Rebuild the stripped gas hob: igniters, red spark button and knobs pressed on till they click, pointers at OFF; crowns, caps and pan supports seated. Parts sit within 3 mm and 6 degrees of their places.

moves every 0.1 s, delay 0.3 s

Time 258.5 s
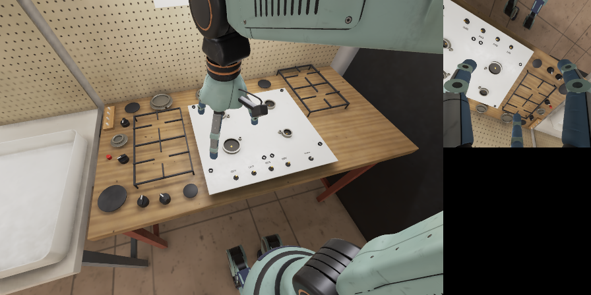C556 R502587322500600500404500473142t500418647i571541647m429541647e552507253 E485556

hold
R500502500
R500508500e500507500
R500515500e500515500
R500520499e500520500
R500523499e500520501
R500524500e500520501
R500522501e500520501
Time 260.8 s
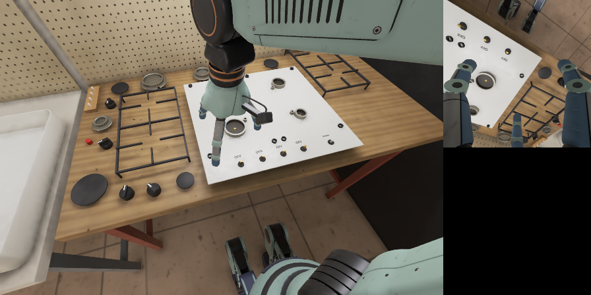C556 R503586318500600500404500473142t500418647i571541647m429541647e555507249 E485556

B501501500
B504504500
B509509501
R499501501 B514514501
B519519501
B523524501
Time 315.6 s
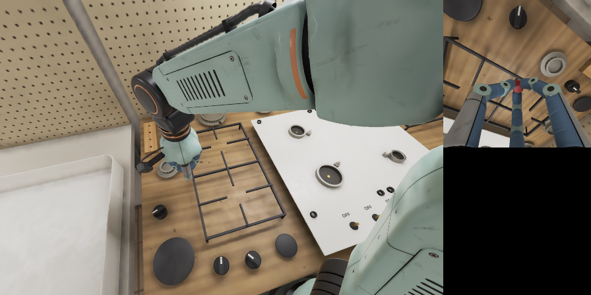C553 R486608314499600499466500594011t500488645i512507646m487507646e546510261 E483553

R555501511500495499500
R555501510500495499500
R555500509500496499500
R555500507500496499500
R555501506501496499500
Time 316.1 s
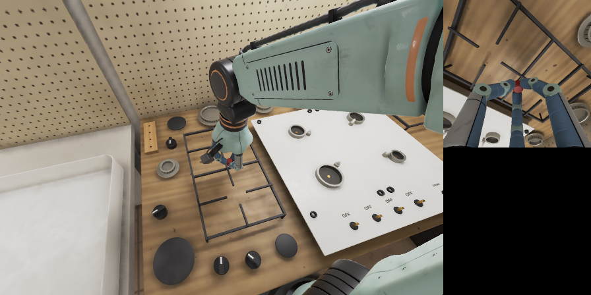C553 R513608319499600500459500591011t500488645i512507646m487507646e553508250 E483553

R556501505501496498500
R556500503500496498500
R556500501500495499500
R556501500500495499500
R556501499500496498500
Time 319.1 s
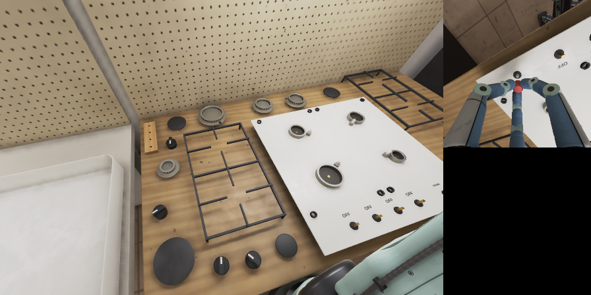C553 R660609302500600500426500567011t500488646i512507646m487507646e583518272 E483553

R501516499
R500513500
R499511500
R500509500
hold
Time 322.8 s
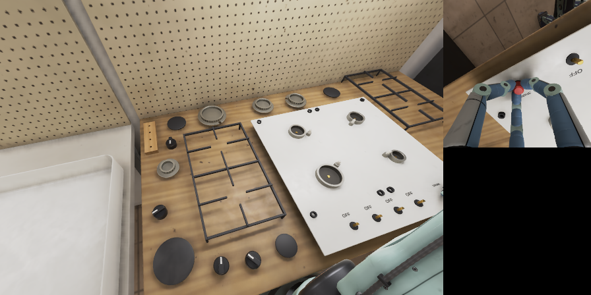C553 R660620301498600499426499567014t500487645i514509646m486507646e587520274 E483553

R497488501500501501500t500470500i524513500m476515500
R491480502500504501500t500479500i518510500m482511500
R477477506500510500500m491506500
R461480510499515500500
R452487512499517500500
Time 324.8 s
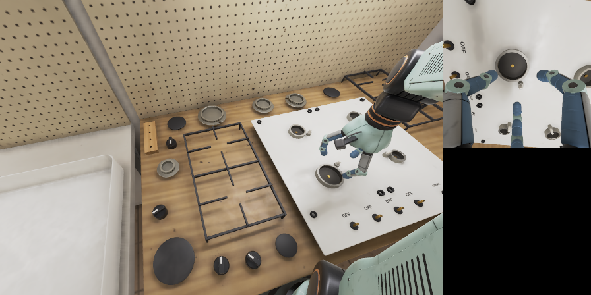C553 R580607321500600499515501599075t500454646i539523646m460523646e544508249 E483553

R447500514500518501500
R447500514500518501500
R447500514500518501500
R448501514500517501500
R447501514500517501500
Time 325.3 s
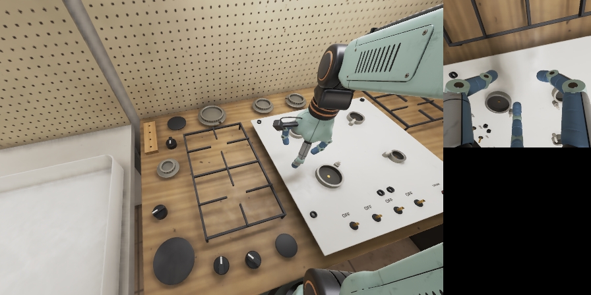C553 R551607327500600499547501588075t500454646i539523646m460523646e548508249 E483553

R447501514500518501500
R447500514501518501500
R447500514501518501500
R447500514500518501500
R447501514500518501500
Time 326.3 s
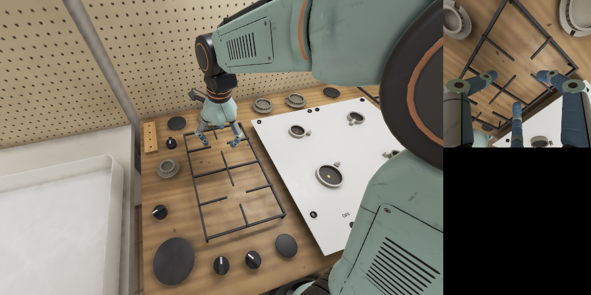C553 R491607342500600499593500536075t500454646i539523646m460523646e538515274 E483553

R449508513500518500500
R452515512501518501500
R458521511501517501500
R472525507500513500500
R485525504500509500500
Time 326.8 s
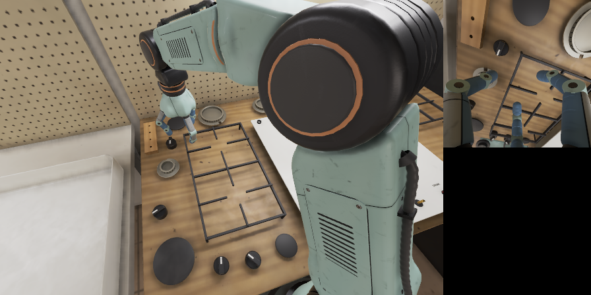C553 R463611348500600500600500503075t500454646i539523646m460523646e521527287 E483553

R495515501501505501500
hold
R501500500
hold
hold
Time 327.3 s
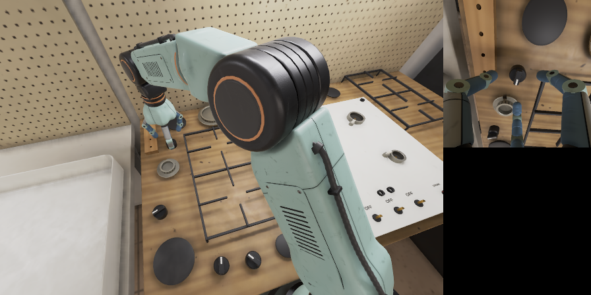C553 R455620350500600500599500488075t500454646i539523646m460523646e515533291 E483553

hold
R500509502t500512500i490494500m510494500
R499519504
R499521504t500512500i490494500m510494500
R499518502t500512500i490494500m510494500
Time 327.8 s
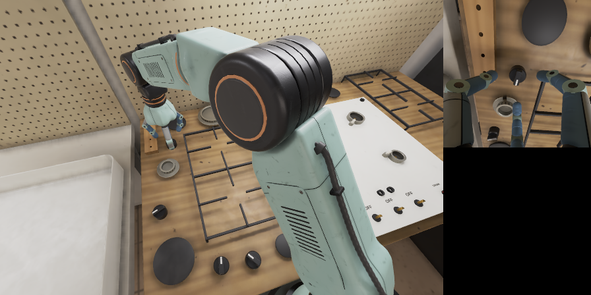C553 R455621351500600500599500488072t500456646i538522646m462522646e514534292 E483553

R500512500t500511500i490494500m510494500
R500507500t500512500i490494500m510494500
Rt500505500i491495500m509495500
R500501500t500501500i500499500m501500500
Rt500513494i484490491m517490491
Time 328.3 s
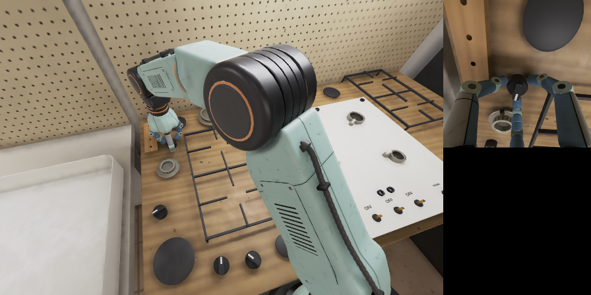C553 R455630352500600500599500488035t500476647i522513647m477513647e513537294 E483553

Rt500527485i468482477m532482477
R500500500t500535477i459477465m541477465
R500493500t500529482i465480474m535480473
R501485500500499500500t500524487i470483481m530483480
R504478499500492500500t500523488m530482480
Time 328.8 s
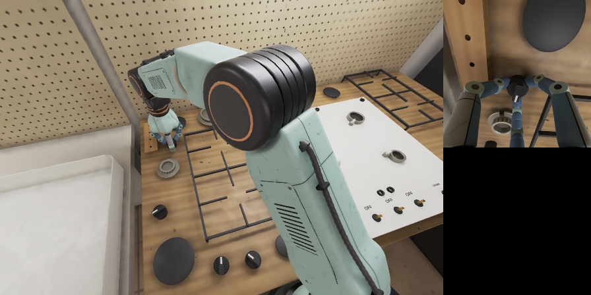C553 R455630352500600500599500488030t500478646i520512645m480512646e513537294 E483553

R510472498500483500500
R523469497500475500500
R536470495500470500500t500525487i468481478m532481478
R545477493500468500500t500528484i465479474m535479473
R549485492500467499500t500531481i462478469m538478469
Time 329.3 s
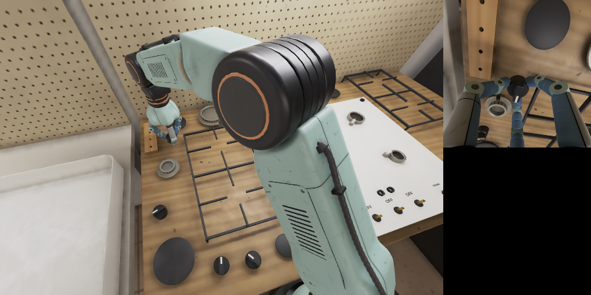C553 R460617351500600500599500511030t500479645i520512646m479512646e518531290 E483553

R551492492499466499500t500532479i461477467m540477466
R553495491499466499500
R553497492500466500500t500532480
R552498491500467500500
R553498492500466499500
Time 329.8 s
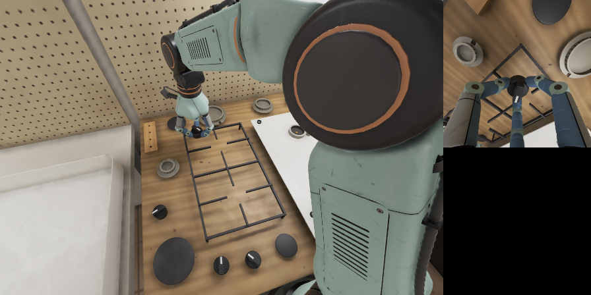C553 R487610347500600500574500567029t500479645i520512645m480512646e534519279 E483553

R553498492500466499500
R552498492500467499500
R552497492500467499500
R552497492500466499500
R553498492500466499500
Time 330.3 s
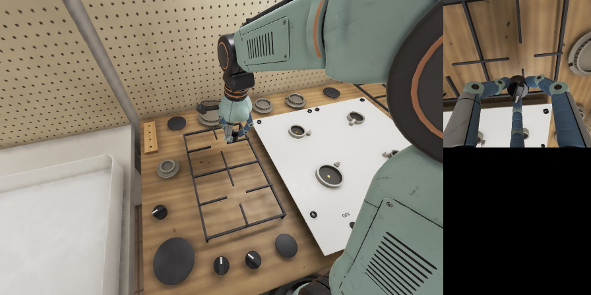C553 R515609343499600500521500598029t500479645i520512646m480512646e545512268 E483553

R552498492500467499500
R552498492500467499500
R553498492500466499500
R553498493500466498500
R553498493500466498500
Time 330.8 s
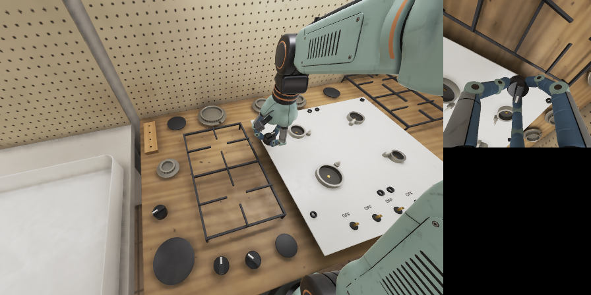C553 R544607339499600500459499591029t500479645i520512646m480512646e548509259 E483553

R552498492500467499500
R553497492500467499500
R553498493500466498500
R552498493500467498500
R549498493499469499500
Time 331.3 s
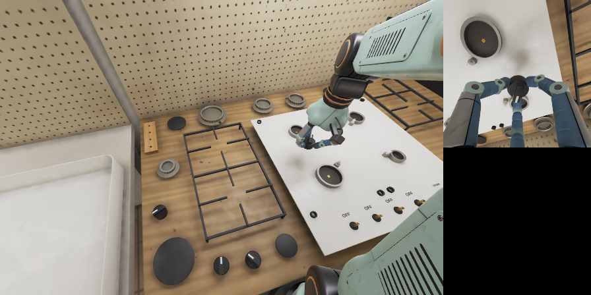C553 R573606334499600500413499550029t500479645i520512646m480512646e548509258 E483553

R541498494499475499500
R530499497500482499500
R515500499500490499500
R505500500t500529482i462479470m537477469
R501500500500500499500t500524487i467482478m532480477
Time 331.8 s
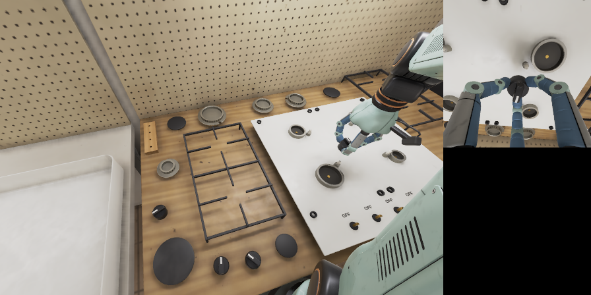C553 R597605331499600500400499500029t500479645i520512646m480512646e551510264 E483553

R500500500t500522489i470483480m530481479
B499499500
B493496500
B483490500
B470483500
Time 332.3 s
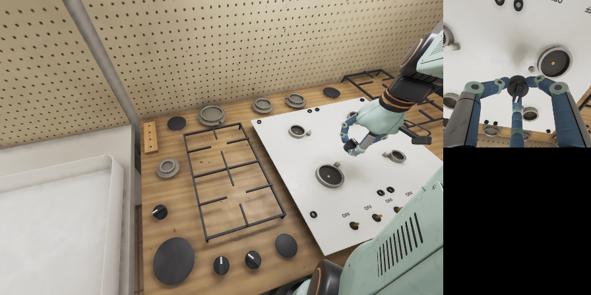C553 R597605331500600500400500499030t500478646i520512646m479511646e552510264 E483553

B460477500
B452473499
B448471499
B448471500
B449471500
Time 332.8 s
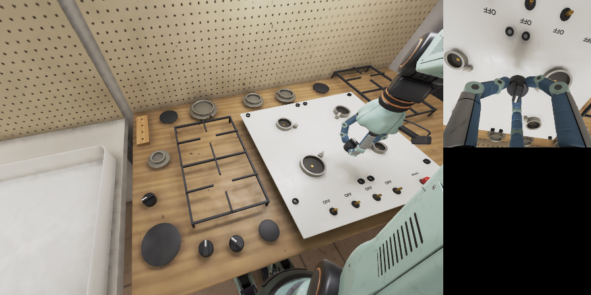C553 R597605331500600500400500499030t500478646i520512646m479511646e552510264 E483553

B455474499
B463479499
B475486500
B487493500
R498500502
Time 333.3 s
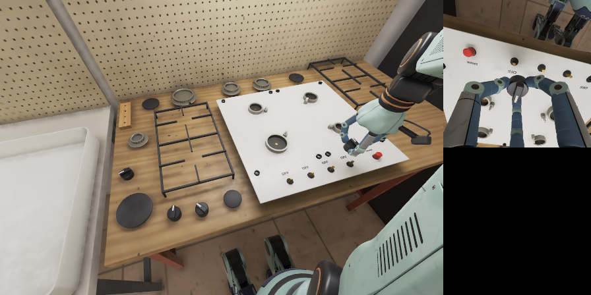C553 R597605331500600500400500499030t500478646i520512646m479511646e551511264 E483553

hold
hold
hold
hold
Rm531483479
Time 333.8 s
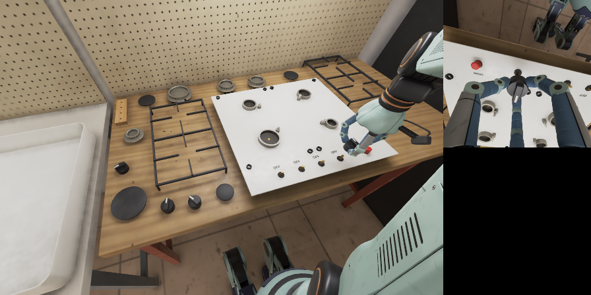C553 R597605331500600500400500499030t500478646i520512646m479511646e552510264 E483553

hold
hold
R500510499500498500500
R500520498500497500500
R500521499
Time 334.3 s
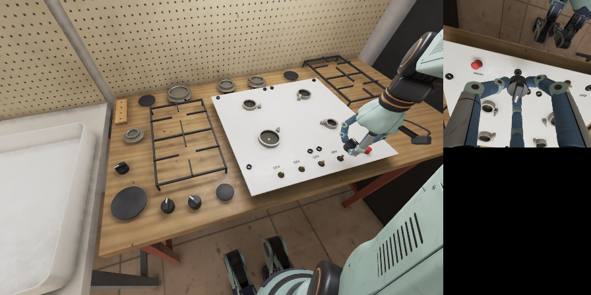C553 R597606331500600500400500499030t500478646i520512646m479512646e551510264 E483553

R500518499500499500500
R500514499
R500510500
R500506500t500525487i468481478m532482478
Rt500528484i465480474m535480474
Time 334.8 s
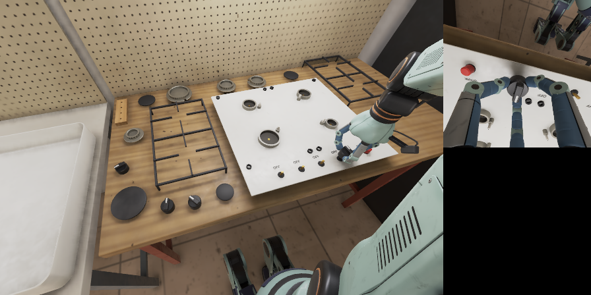C553 R597615330500600500400500496030t500478646i520512646m480512646e553511267 E483553

R500506500t500531481i462478469m538478470
Rt500532480i460477467m539477468
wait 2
R500504500
R501503500
R500503500
R500501499
R499501499
R499501500
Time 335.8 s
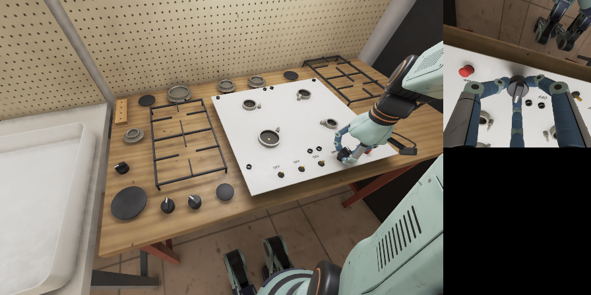C553 R597615330500600500400500496029t500479645i520512645m480512645e553511267 E483553

R499500501
hold
R500500501
R501498501
R502499500
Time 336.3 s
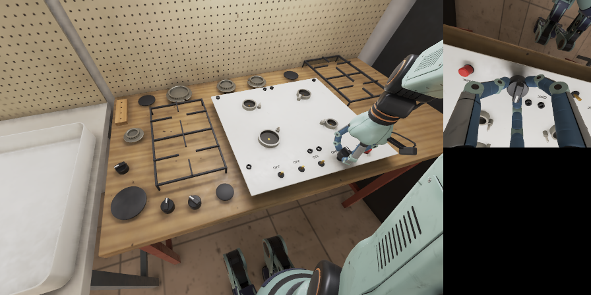C553 R597615330500600500400500496029t500478645i520512645m480511645e553511267 E483553

R501501500
R500502500
R500503500
R500504500
hold
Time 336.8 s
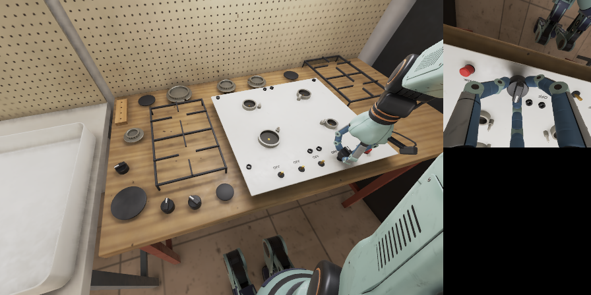C553 R597615331500600500400500496029t500479645i520512645m480512645e553511267 E483553

hold
R501503499
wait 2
R500503500
hold
R500504500500499501500
hold
R501502499
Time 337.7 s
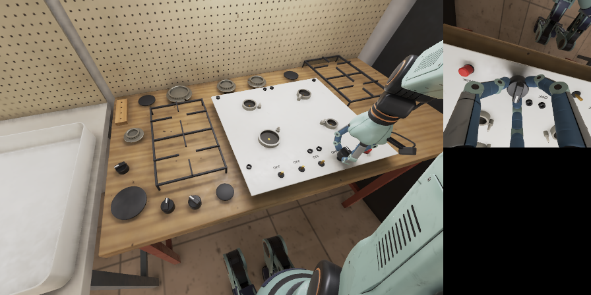C553 R597615331500600500400500496029t500479645i520512645m480512645e554511267 E483553

R501502499499500500500
R500502500
R500503500
hold
R500502500
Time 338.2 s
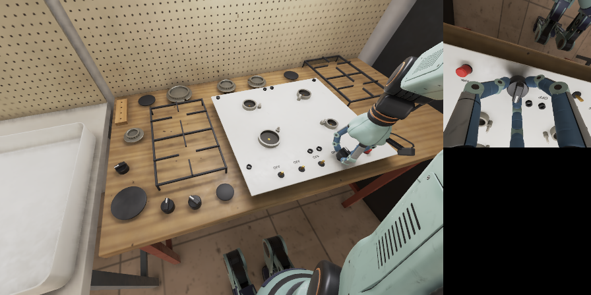C553 R597616331499600500400499495029t500479645i520512645m480511645e554512268 E483553

R500503500499499500500
R500503500
R500503500
R500503500499500499500
R500503500
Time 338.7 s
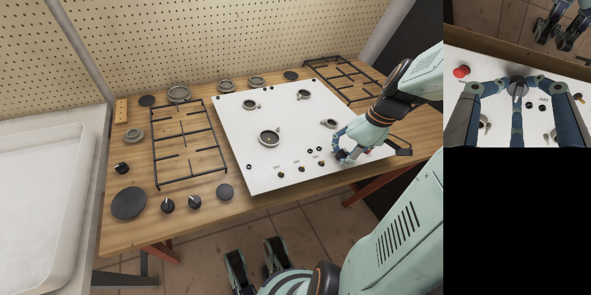C553 R597618331499600499400499494029t500479645i520512645m480511645e555512269 E483553

R500503500
R500504500499499500500
R500505500499499499500
hold
R500504499
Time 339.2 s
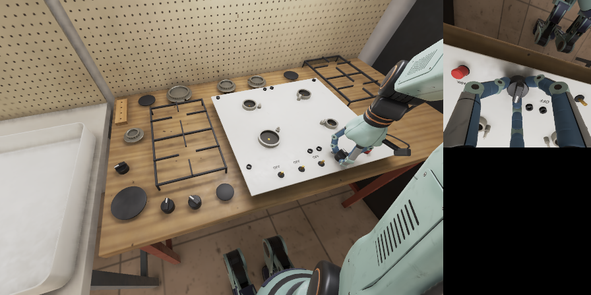C553 R597619331500600497400500493029t500479645i520512645m480512645e555512270 E483553

R500504500499500500500
R500503500
hold
hold
R500500500
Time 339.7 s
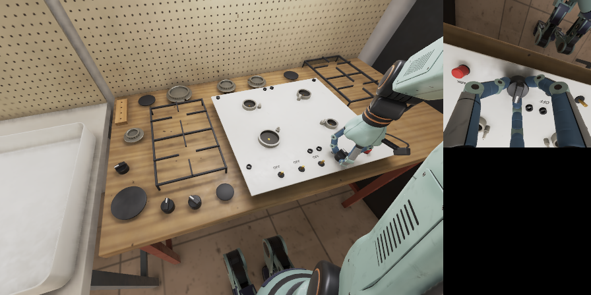C553 R597618331501600497400501493029t500479645i520512645m480512645e555512270 E483553

hold
hold
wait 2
R500504500502501500500i460478467m538476469
R501508500504502501500
R500512499
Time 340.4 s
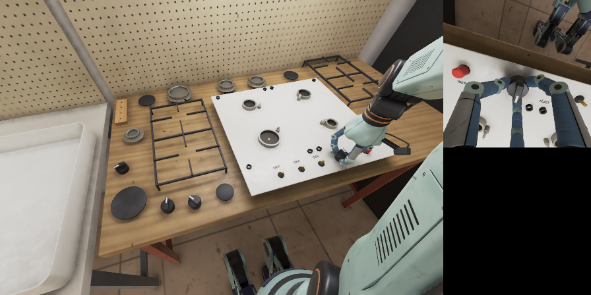C553 R597618331501600497400501494029t500479645i520512645m480512645e555512270 E483553

R500514500t500532480i461477468m539477468
R500508500
R500502500
R500501500
hold
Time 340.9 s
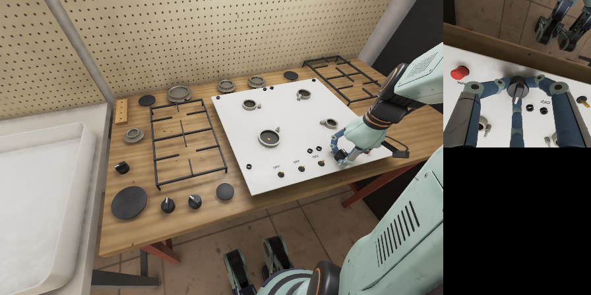C553 R597619331500600501400500495029t500479645i520512645m480512645e555512269 E483553

hold
Rt500518492i478487488m523487488
R500501500t500500499i499500500m501500500
R500500500t500498500i501501500m499501500
R500500500t500496500i503502500m497502500
R500499500t500489500i509505500m492505500
R500496500t500476500i520511500m481511500
R497487500500499500500t500481501i516509501m484509500
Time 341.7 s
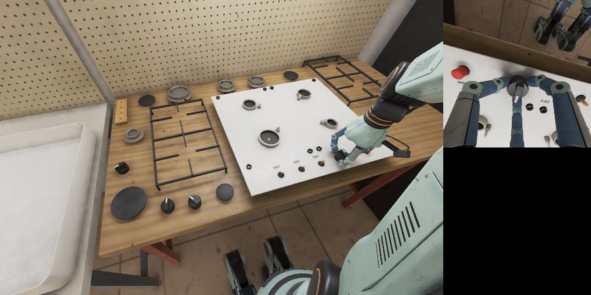C553 R597619331500600500400500495035t500476645i522514646m477513646e554512269 E483553

R491479500500498500500
R475477500500497500500m496502500
R458480499500495500500i501500500
R450487498500494500500
R447493498500494501500
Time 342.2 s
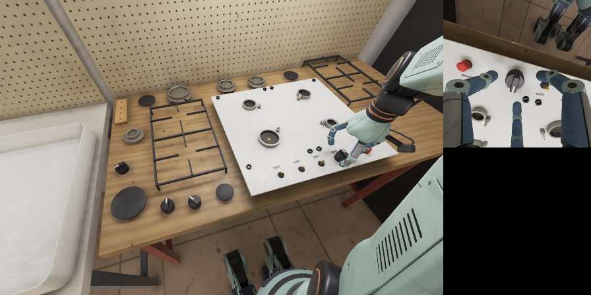C553 R589610331500600500400500492076t500454646i540523647m460523646e551510263 E483553

R446497499500494501500
R446500499500494501500
R445501498500494501500
R445501498500494501500
R445500499500494501500
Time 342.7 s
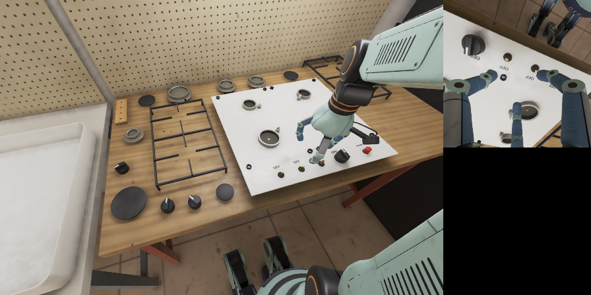C553 R560607330501600501402501480076t500454646i540523646m460523646e547508252 E483553

R446501499499494501500
R446501499499494501500
R445501499500494501500
R444501499500494501500
R445501499500494502500
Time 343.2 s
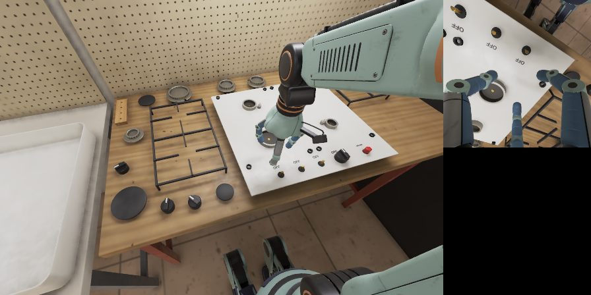C553 R534607329501600500404501471076t500454646i540523646m460523646e550508251 E483553

R445501499500494502500
R445501499499494501500
R445501499499494501500
R445501499500494501500
R445501499500494501500
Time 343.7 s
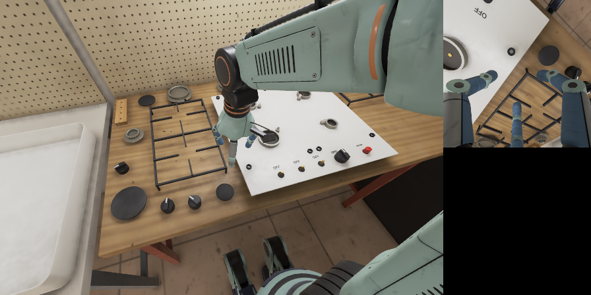C553 R504607328501600500408501460076t500454646i540523646m460523646e547510260 E483553

R445501499500494501500
R445501499500494501500
R446501499500495501500
R445501499500495501500
R445500499500494501500
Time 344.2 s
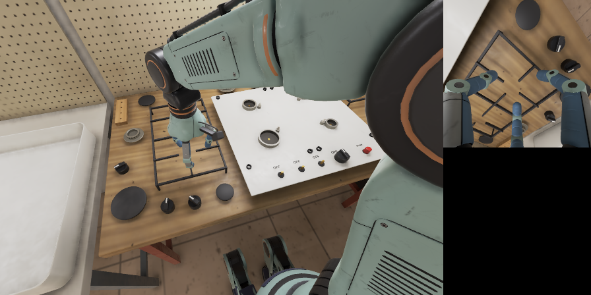C553 R475607327501600500413501450076t500454646i540523646m460523646e535515271 E483553

R446500499500494501500
R446502499500494501500
R446504499500494501500
R447508499500494501500
R450516499500494501500
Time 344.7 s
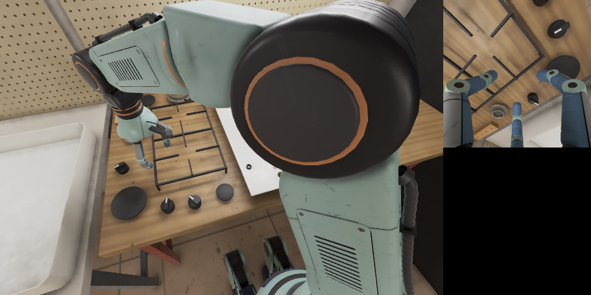C553 R445607326501600500419501441076t500454646i540523646m460523646e516525279 E483553

R456523499500494501500
R471526500500495500500
R486524500
R495515500500499501500
hold
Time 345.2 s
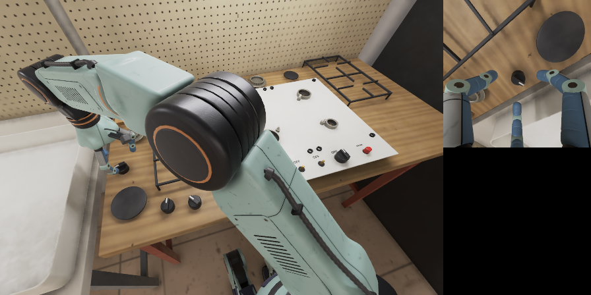C553 R420618325501600500426501433076t500454646i540523646m460523646e496542284 E483553

hold
hold
R500509501t500512500i490494500m510494500
R499518502
R499520502t500512500i490494500m510494500
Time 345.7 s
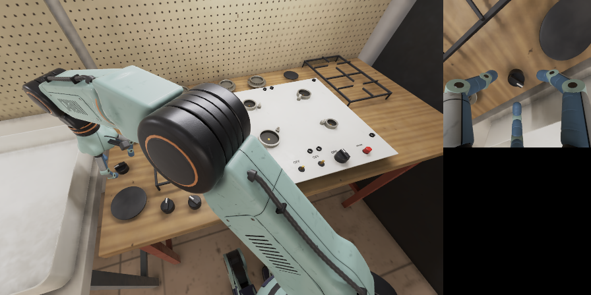C553 R419620325500600500427500432076t500454646i540523646m460523646e495543284 E483553

R499516501t500512500i489494500m510494500
R500511500t500512500i489494500m510494500
R500506500t500512500i489494500m510494500
R500503501t500505500i495497500m509495500
Rt500501499i498499499m501500499
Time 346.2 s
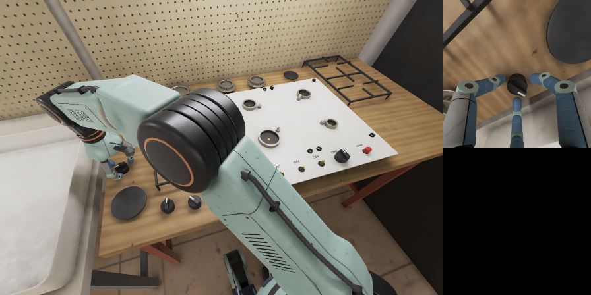C553 R419629325500600500427500432037t500475647i523513647m476514647e493546285 E483553

Rt500514493i482489490m517490491
Rt500527485i467481477m532482478
Rt500535478i459476465m541477466
Rt500533479i460477467m540477467
R500496500
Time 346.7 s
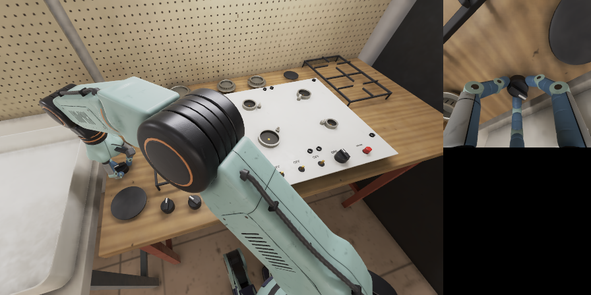C553 R419630326500600500427500432030t500478646i520512646m479512646e493546286 E483553

R501489500
R505479499500503501500
R511469499500509501500
R522465500500514500500
R536469500500516499500
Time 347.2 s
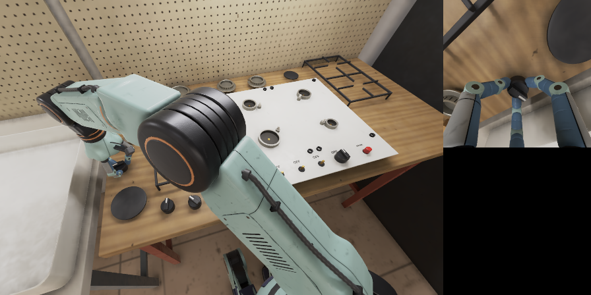C553 R420625325500600500425500433030t500479645i519513645m478512646e495544285 E483553

R546477500500517500500
R551485499500518500500i462475467m541478467
R553491499500518499500
R553495499499518499500
R554498499499517499500
